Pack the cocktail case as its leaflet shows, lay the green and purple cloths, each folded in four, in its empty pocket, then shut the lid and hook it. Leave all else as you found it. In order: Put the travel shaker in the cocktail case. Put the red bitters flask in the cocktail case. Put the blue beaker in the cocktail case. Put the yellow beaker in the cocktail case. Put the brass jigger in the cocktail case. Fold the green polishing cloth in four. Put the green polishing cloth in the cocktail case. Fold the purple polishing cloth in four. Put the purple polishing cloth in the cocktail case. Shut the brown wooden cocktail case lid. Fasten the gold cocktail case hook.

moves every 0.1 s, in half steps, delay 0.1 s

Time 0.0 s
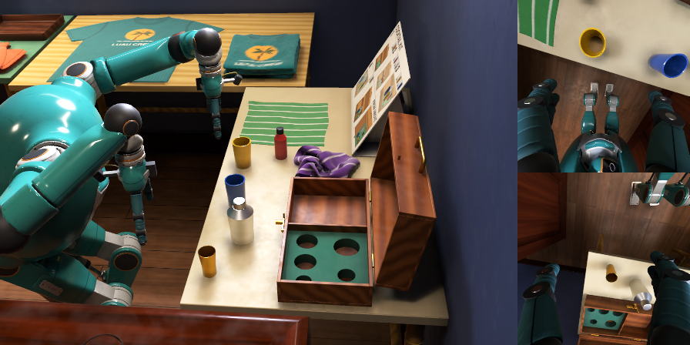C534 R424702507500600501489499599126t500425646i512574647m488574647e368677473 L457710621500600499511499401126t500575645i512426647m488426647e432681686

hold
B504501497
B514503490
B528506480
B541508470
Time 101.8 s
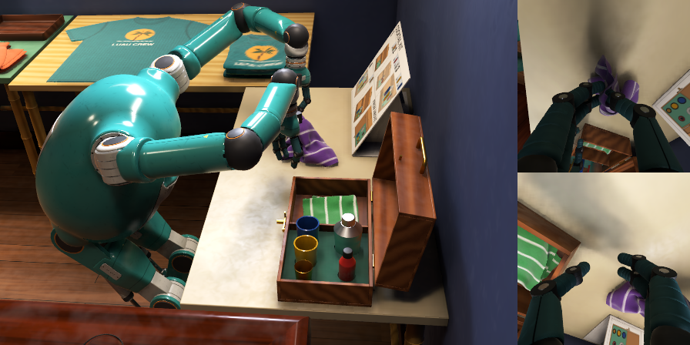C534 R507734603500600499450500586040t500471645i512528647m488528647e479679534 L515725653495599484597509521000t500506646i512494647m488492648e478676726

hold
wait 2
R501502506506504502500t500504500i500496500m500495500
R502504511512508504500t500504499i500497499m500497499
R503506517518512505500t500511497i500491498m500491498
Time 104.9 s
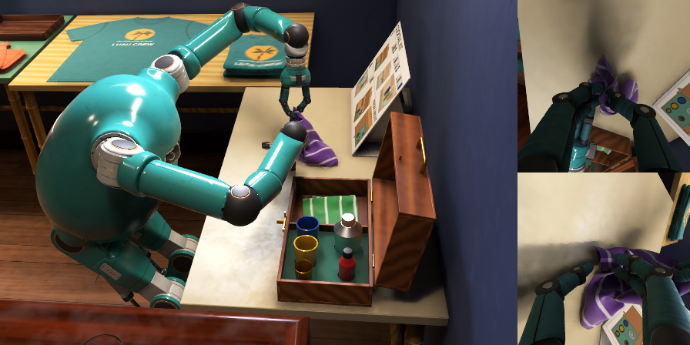C534 R509748631497571571498429571029t500476646i512523647m488523647e476709522 L515725653495599484597509521000t500506646i512494647m488492648e478676726

R499502519
R499500512
hold
hold
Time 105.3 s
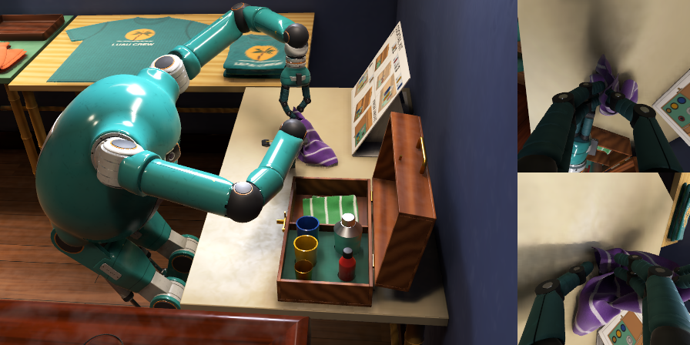C534 R509748635498571571498429571029t500476646i512523647m488523647e478710525 L515725653495599484597509521000t500506646i512494647m488492648e478676726

Rt500505500i500496500m500496500
Ri500495500m500495500
Rt500506500i500495500m500495500
Rt500506500i500495500m500495500
Rt500506500i500495500m500495500
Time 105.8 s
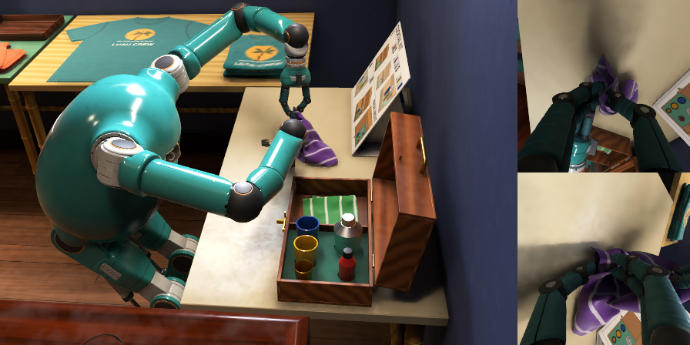C534 R509748635498571571498429571020t500481646i512519647m488518647e478710525 L515725653495599484597509521000t500506646i512494647m488492648e478676726

Rt500506500i500495500m500495500
Rt500506500i500495500m500495500
Rt500506500i500495500m500495500
Rt500506500i500495500m500494500
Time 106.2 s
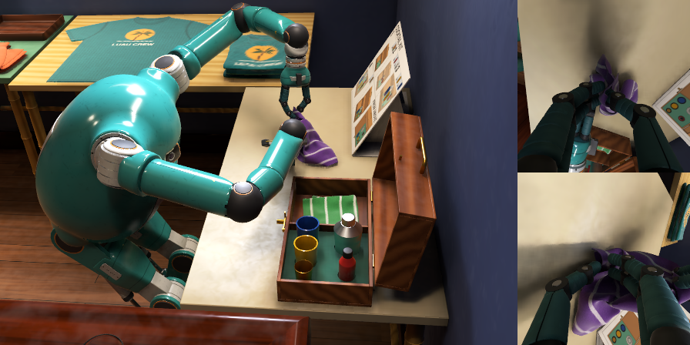C534 R509748635498571571498429571007t500489646i512513647m488513647e478710525 L515725653495599484597509521000t500506646i512494647m488492648e478676726

Rt500506500i500495500m500494500
Rt500506500i500495500m500494500
Rt500505500i500495500m500494500
Ri500494499m500494499
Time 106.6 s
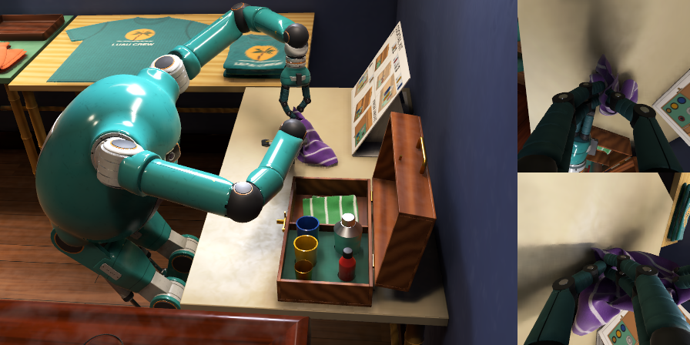C534 R509748635498571571498429571000t500495646i512508647m488506647e478710525 L515725653495599484597509521000t500506646i512494647m488492648e478676726

Ri500493499
Rt500508496i500494497m500494497
Rt500517490i500489494m500487493
Rt500520488i500487493m500484492
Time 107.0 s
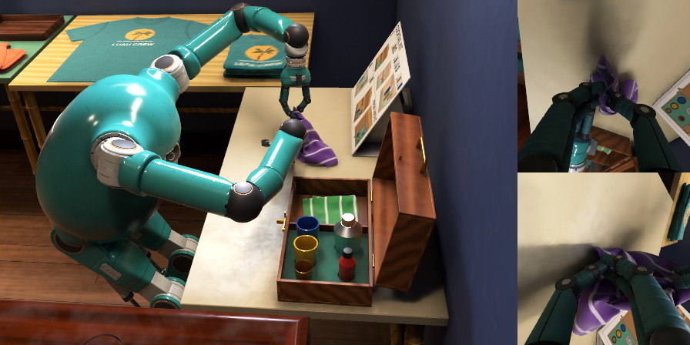C534 R509748635498571571498429571000t500496647i512503647m488504648e478710525 L515725653495599484597509521000t500506646i512494647m488492648e478676726

R501496498t500510493i500495496m500492495
R501492496500498500500t500492499i500509500m500507499
R499484494498496499500t500483500i500514500m500512499
R497480493497494500500t500484501i500516501m500514500
